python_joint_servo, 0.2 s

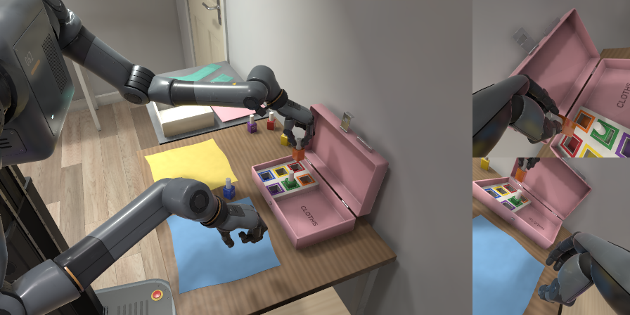R joints -9 36 -32 121 4 -60 36, 459 -185 125, 1 1 -100, 99 16 1, 37, tips 16 20 124, 26 73 125, 6 73 125, -13 40 66. L joints 32 13 -26 72 18 -55 13, 698 97 156, 6 -4 -100, -95 32 -7, 8, tips 17 -31 124, 24 -56 124, 6 -54 125, -14 -43 56. Torso joints 792. Base. Camera 378 -701 793, 12 77 -63, 98 -19 -5
right.servo_j([-0.155, 0.634, -0.557, 2.108, 0.075, -1.044, 0.622])
right.gripper.move(0.037)
right.move_thumb(0.016, 0.020, 0.124)
right.move_index(0.026, 0.073, 0.125)
right.move_middle(0.006, 0.073, 0.125)
right.move_ring(-0.013, 0.040, 0.066)
left.servo_j([0.566, 0.219, -0.448, 1.257, 0.311, -0.952, 0.228])
left.gripper.move(0.008)
left.move_thumb(0.017, -0.031, 0.124)
left.move_index(0.024, -0.056, 0.124)
left.move_middle(0.006, -0.054, 0.125)
left.move_ring(-0.014, -0.043, 0.056)
torso.move(0.792)
base.move(0.000, 0.000, 0.000)

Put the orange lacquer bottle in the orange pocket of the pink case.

right.servo_j([-0.156, 0.634, -0.557, 2.111, 0.074, -1.045, 0.622])
left.servo_j([0.667, 0.214, -0.558, 1.081, 0.393, -0.826, 0.246])
left.gripper.move(0.000)
left.move_thumb(0.018, -0.041, 0.121)
left.move_index(0.024, -0.053, 0.123)
left.move_middle(0.006, -0.049, 0.123)
left.move_ring(-0.013, -0.043, 0.056)
